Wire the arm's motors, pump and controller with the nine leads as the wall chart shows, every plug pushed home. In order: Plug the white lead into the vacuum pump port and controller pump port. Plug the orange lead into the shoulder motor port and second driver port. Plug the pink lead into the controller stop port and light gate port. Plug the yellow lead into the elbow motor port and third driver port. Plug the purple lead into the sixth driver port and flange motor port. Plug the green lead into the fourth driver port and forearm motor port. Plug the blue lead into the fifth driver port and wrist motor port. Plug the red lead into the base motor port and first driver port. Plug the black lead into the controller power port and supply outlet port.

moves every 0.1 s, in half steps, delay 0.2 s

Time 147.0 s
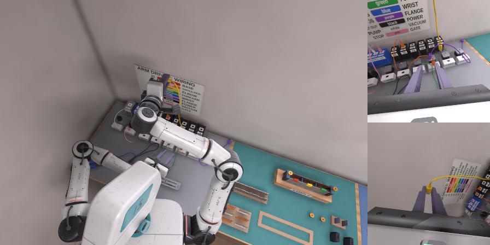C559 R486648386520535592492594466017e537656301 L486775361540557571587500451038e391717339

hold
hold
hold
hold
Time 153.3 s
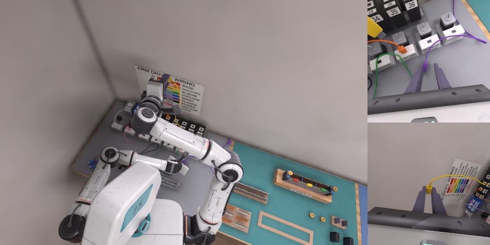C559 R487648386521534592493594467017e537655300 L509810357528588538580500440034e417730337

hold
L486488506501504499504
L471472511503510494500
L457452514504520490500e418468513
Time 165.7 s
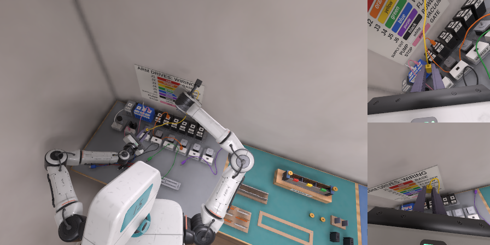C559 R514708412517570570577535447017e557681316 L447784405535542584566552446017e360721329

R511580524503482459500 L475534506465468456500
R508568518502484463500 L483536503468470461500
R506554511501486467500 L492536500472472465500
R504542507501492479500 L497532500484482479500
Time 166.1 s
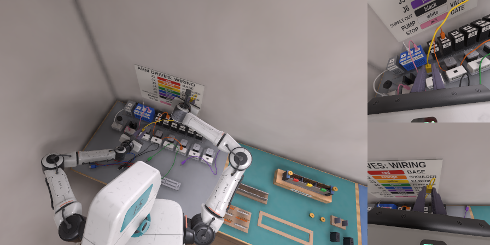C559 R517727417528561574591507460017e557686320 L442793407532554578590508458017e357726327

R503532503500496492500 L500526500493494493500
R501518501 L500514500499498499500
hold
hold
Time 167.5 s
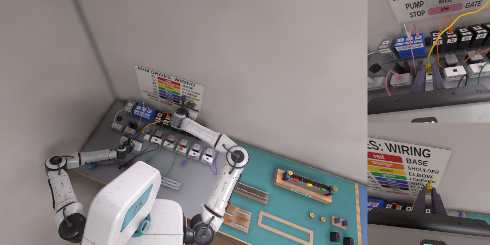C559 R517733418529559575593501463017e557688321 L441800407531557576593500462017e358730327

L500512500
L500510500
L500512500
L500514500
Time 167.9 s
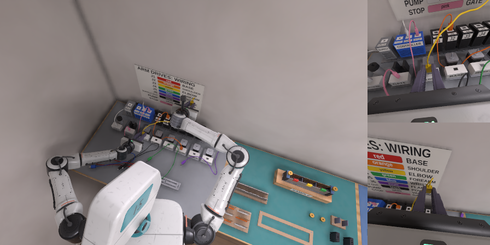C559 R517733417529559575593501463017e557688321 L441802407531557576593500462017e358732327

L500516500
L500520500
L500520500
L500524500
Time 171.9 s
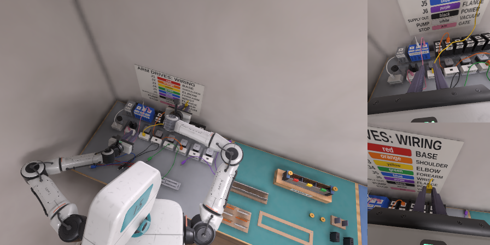C559 R504740415530559575593501463017e546691327 L430772394531555577593500462027e341715312

R406556480 L456408477
R409558480 L454408476
R412562483 L454410476e471474437
R426574485 L453410477
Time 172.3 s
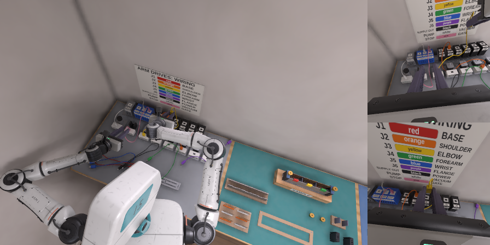C559 R481753411530559575593500463017e529696333 L419749388531555577593500462027e333708299

R445586489 L451410476
R482586505500498500500 L451410476
R530574529 L453412474
R566554549 L456414477
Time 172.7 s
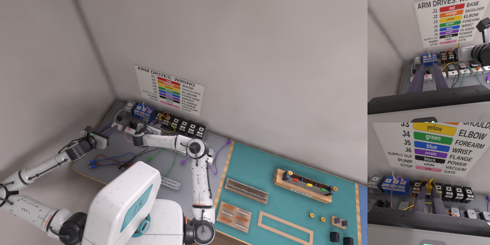C559 R469771409530559575593500463017e517706336 L408729382532555577593500462027e328706286

R584530560e550512503 L458420480
R584516560e550506500 L466438484
R576514556e542508499 L477460489
R558520541 L489478495
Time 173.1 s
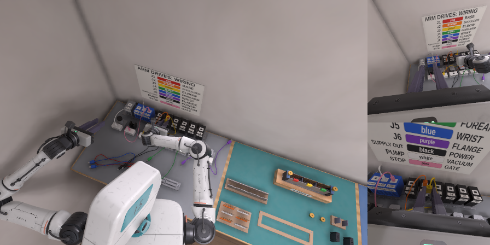C559 R486779421530559575593500463017e526711337 L400712378532555577593500462027e326705280

R532522522500500500500
R512518508 L497498500
hold
hold
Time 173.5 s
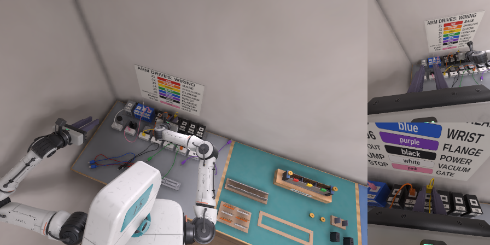C559 R494783427530560575593500463017e530713337 L398710377531555577593500462027e326705280

hold
R500500500
R501504499
R504508496
R504510496
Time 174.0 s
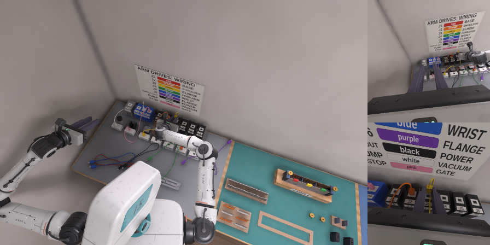C559 R494784427530559575593500463017e530714337 L398710377531555577593500462027e326705280

R503510500
R500512500
R500512500
R500512500
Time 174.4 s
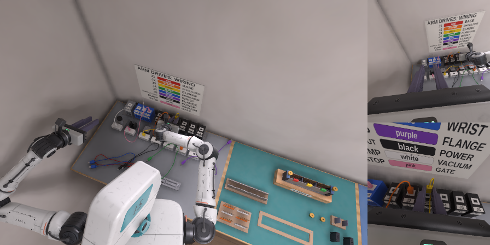C559 R495786427530559575593500463017e531715337 L398710377531555577593500462027e326705280

R500512500
R500510500
R500510500
R500514500
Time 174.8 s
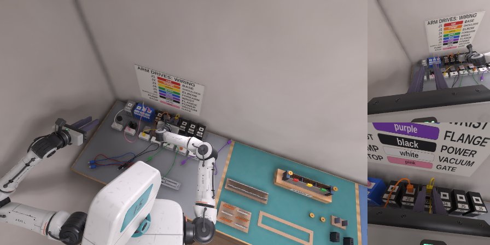C559 R495788426530559575593500463017e530716337 L398710377531555577593500462027e326705280

R500518500
R500520500
R500520500
R500524500497500500500
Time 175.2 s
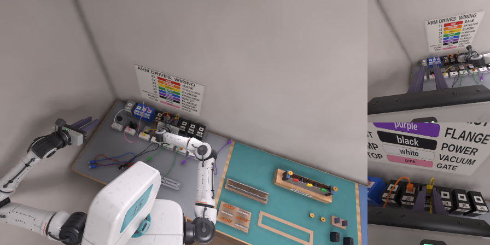C559 R495790426530558576593500463017e530717337 L398709377531555577593500462027e326705280

R500528500
R500532500
R500534500
R501534501
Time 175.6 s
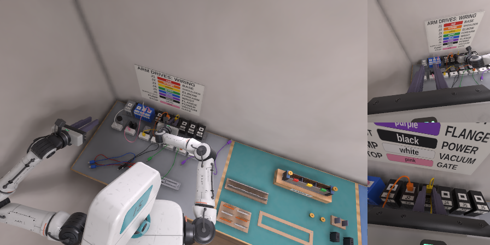C559 R495791426531557576593500463017e529719337 L398709376531555577593500462027e326705280

R501538501
R501544501 L502504507499500499500
R501548501
R502506504496500502500 L500504508499500501500
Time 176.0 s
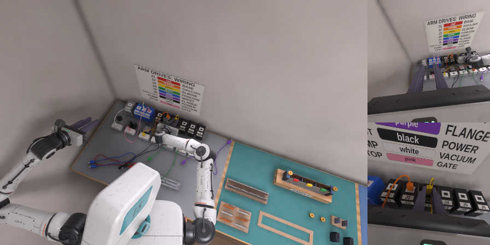C559 R495791426531556577593500462017e528719337 L398709376532555577593500462027e326705280

R500506503
hold
hold
hold
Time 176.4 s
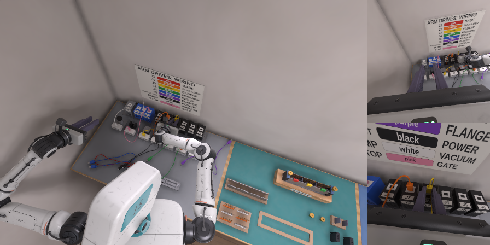C559 R495791426531557576593499462017e529719337 L398710377531555577593500462027e326705280

hold
R500502503500500500500
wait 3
R500500500
hold
hold
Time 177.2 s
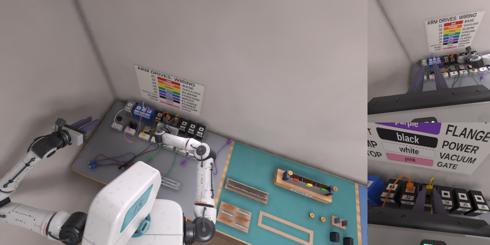C559 R495791426531557576593499462017e529719337 L398710377531556577593500462027e326705280

hold
R500500500500500500510
hold
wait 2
R500502500
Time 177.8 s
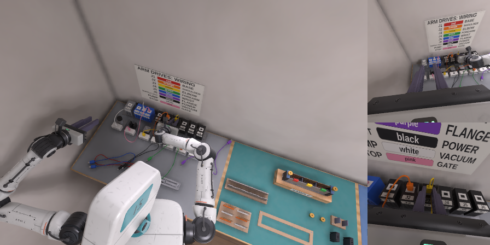C559 R495791427531557576593499462026e529719337 L398710377531556577593500462027e326705280

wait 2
R495492490496500502500
R492476479
R489450462499498501500
R486430445
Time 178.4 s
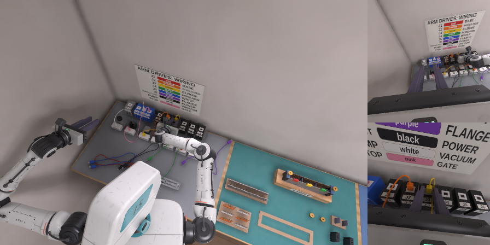C559 R494788424531559575593499462027e530717337 L398710377531556577593500462027e326705280

R488420434
R490422427500502500505e521440487
R494426422
R496430419
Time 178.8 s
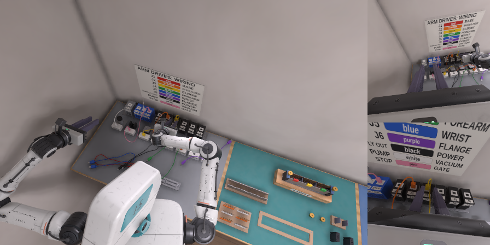C559 R491772410530559575593500463027e536705334 L398710377531556577593500462027e326705280

R499438422
R500446431
R500460450
R499474469
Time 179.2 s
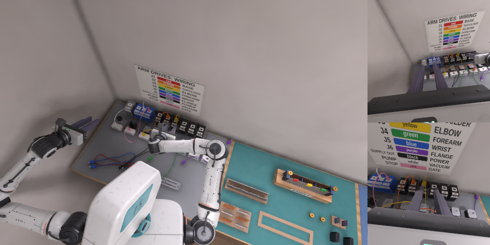C559 R490760395530559575593500463032e540695331 L398710377531555577593500462027e326705280

R501488484
hold
hold
hold
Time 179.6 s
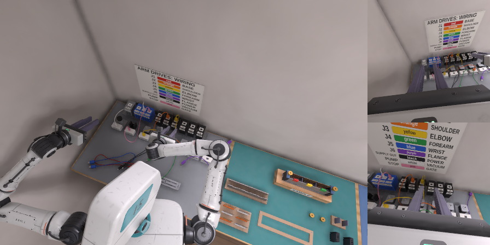C559 R490755389530559575593500463032e541693330 L398710377531556577593500462027e326705280

hold
B500500492
R500500500 B500500477
R503500500 B500500460
L504500501 B500500447
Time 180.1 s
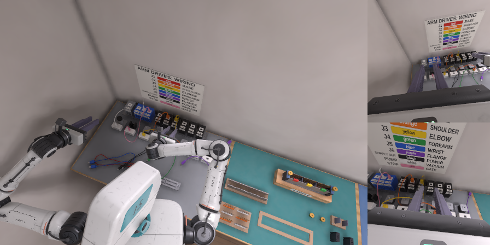C559 R492755389532559574592500461032e543693328 L400710378533555577592500461027e327705284

R503500500 L504500501 B500500439
Re500492497 B500500435
R501500499 B500500436
B500500443
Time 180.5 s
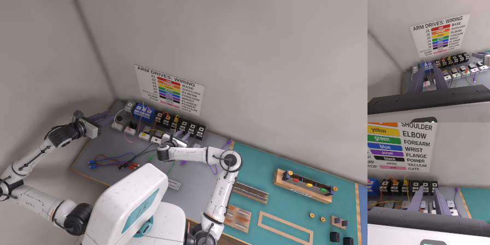C559 R516755381544559568584500446032e556693311 L423710386545556570584500446027e336705308

R500500500 B500500455
B500500471
B500500487
R496500502 L494500500
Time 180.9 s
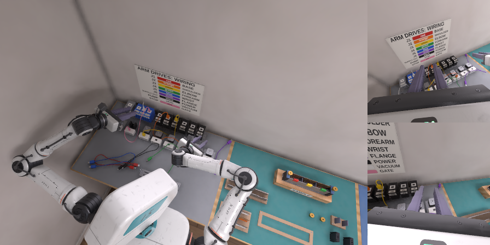C559 R536755371554559560575500434032e564692297 L445710390555556562574500433027e345705325

hold
hold
hold
R511508505493494493500
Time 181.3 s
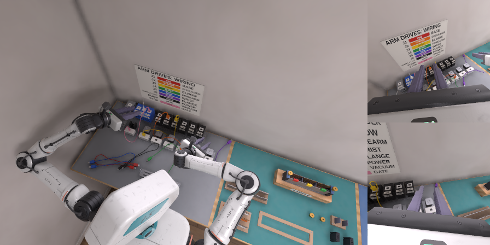C559 R537755370555559560574500433032e564692297 L446710391556556561574500432027e345705325

R523518514483486486500
R536526523474476478500
R545532526467466471500
R546534524461462469500
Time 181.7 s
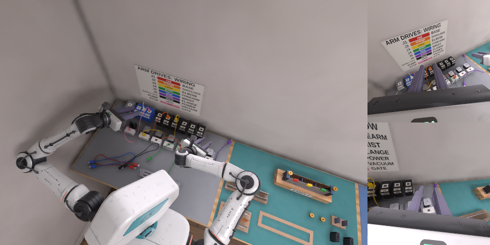C559 R541758372555560558578488439032e565693296 L446710391556556561574500432027e345705325

R542532523460462467500
R539528520461462469500
R536528520461460469500
R534526519460460470500
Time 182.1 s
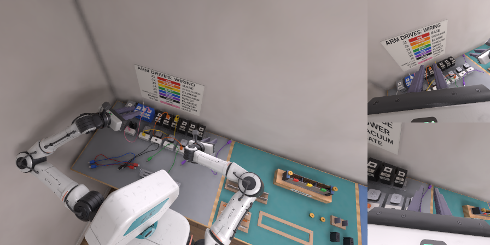C559 R550765377554564555584455471032e567693295 L446710391556556561574500432027e345705325

R534526519461458471500e496496502
R534526519461458471500e496496502
R533524518461458471500e497502503
R532526516461458471500e509520503
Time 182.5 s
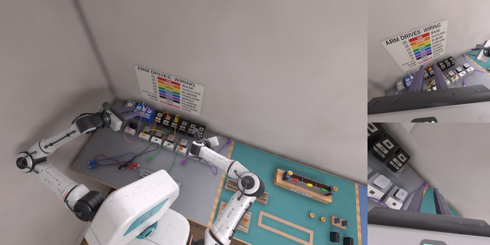C559 R558771382552568551574434513032e566692295 L446710391556556561574500432027e345705325

R533526518462456473500e510526504
R534526516462456473500e504518504
R533524518462456473500e507528504
R533526518463454476500
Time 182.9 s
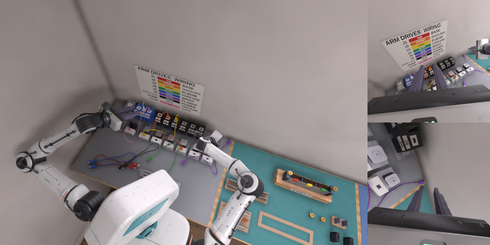C559 R566777386551572547548431553032e567696296 L446710391556556561574500432027e345705325

R536528517463454476500
R533526518463454476500e499522507
R532528519463454476500e500534508
R534532519464452477500
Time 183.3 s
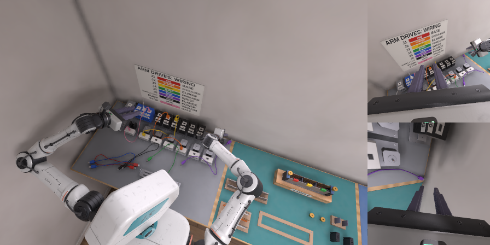C559 R573782389550575543512445582032e567702298 L446710391556556561574500432027e345705325

R534536519464452477500
R534538519464452477500
R532542519464452480500
R529548513468454481500
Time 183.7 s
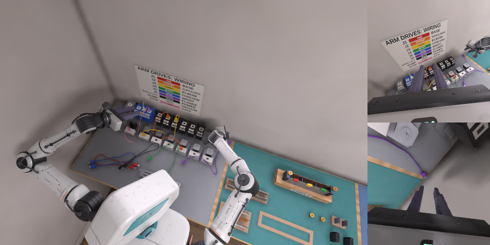C559 R582791394548579538468475592032e566709301 L446710391556556561574500432027e345705325

R520552511471458484500
R511544505481474488500
R501530501491488495500e499530501
R500516500e503522497
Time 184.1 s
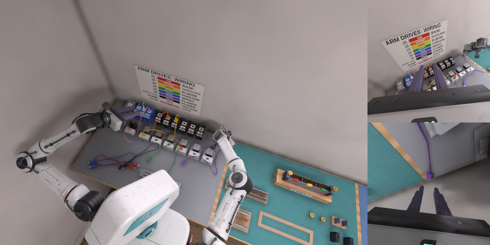C559 R587800396547581535443498582032e562718304 L446710391556556561574500432027e345705325

hold
hold
hold
R499508501
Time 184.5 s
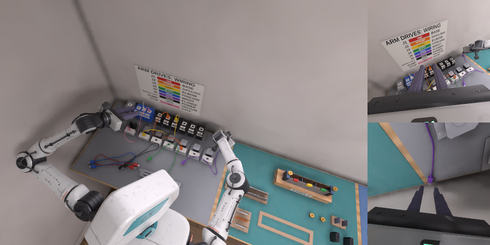C559 R587803396547582534441500580032e562720304 L446710391556556561574500432027e345705325

R499518501501498499500
R499526501
R500530500
R500530500
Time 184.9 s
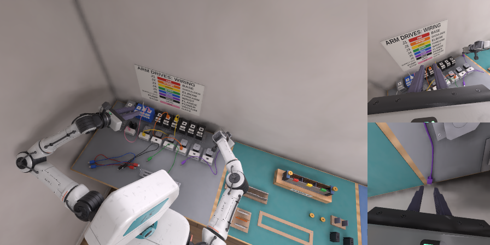C559 R586806396547581535440500580032e562723304 L446710391556556561574500432027e345705325

R499526501
R499520501
R499512501
R501506499
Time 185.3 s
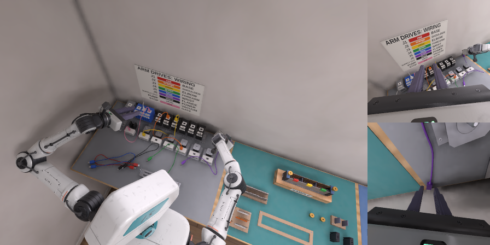C559 R586812397547581535440500580032e560727305 L446710391556556561574500432027e345705325

hold
hold
R500500500500500500468
hold
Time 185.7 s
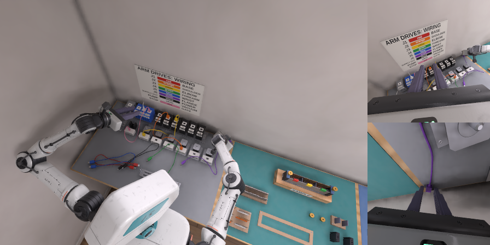C559 R586813397547581535440500580032e560727305 L446710391556556561574500432027e345705325

hold
hold
hold
hold
hold
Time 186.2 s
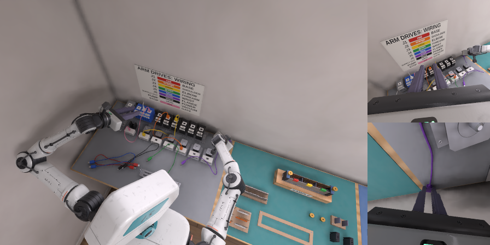C559 R586813397547581535440500580017e560727305 L446710391556556561574500432027e345705325

hold
R499480501 L508506497500500500511
R497454500 L520516491500498500500
R493424496501502501500 L536528482
R487404490503502500500 L547536476500496500500
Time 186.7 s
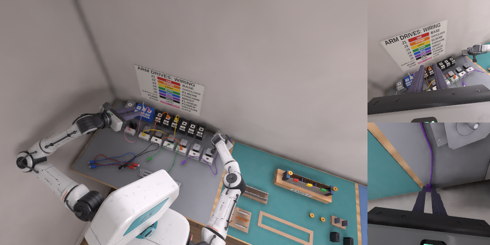C559 R586809397547581536440500580017e561724304 L448711390556556562574500433027e346705326

R481394488506502500500 L552540475500494500500
R476394485510504501500 L553540473
R473394482513506501500 L553542473499496501500
R471394484514506500500 L554540474497494500500
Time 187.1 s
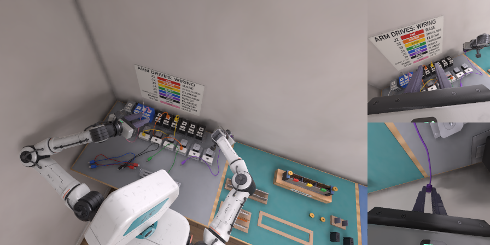C559 R581784394548578540442494581017e567708299 L461721384553556564576500435038e351701331

R470396482514506500500 L554540474499494499500e549468535
R470396482516506501500 L553540473500494500500
R467394482518506501500 L553540473500494500500
R467394482518506501500e499444472 L552542475499494501500
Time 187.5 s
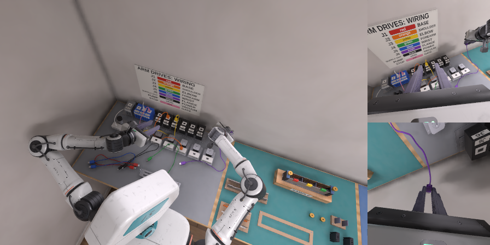C559 R575764390549574546445486582017e571695292 L471729378551556565579500439038e362694339

R467396482518506501500e496444469 L552542475499494501500
R468396481518506501500 L553540473500494500500
R468396481520506502500 L553540473500494500500
R468396481520506502500 L554540474500494500500
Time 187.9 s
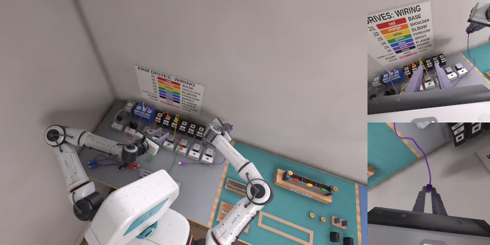C559 R568740386551567554448473581017e571683285 L483738373547557568582500443038e380690348

R467396482520506502500 L554540474500494500500
R467396482518506504500 L552540475500494500500
R467396482518504504500 L552540475499494499500
R468394481521504504500 L553540473499494499500e594506506
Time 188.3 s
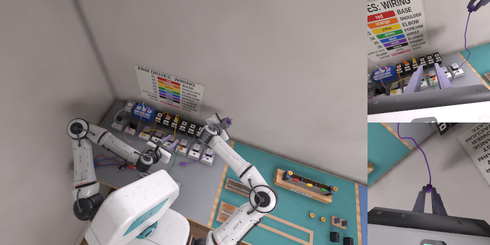C559 R561717382552559562453460578017e569675279 L495747367543557570585500447038e401690354

R468394481521504504500 L553540473500494500500
R468394481520504502500e478462474 L553540473500494500500
R470394482518502504500 L553542473500494500500
R473392482518502504500 L552540475500496500500
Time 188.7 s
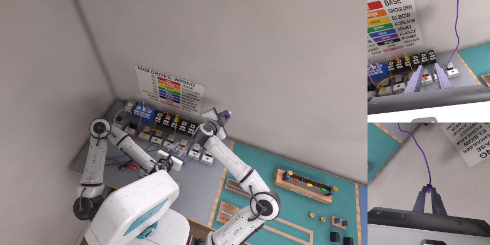C559 R554694378553550569456447572017e566667274 L507756361540557572587500451038e422692354

R477392481518502504500 L553540473500496500500
R481392479517502502500 L553540473500496500500
R488392481516502504500 L553540473500496500500
R495392482516500504500 L552540475500496500500
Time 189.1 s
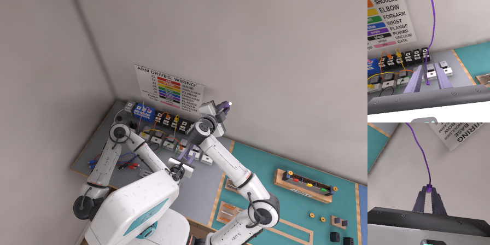C559 R548667373552541575459436565017e561661269 L520766354537557573589500455038e440699351

R507400484514500502500 L550538476
R514414485511502503500 L545532479500498500500
R512438490508500500500 L531524485
R510462495506500500500e494490489 L518514490
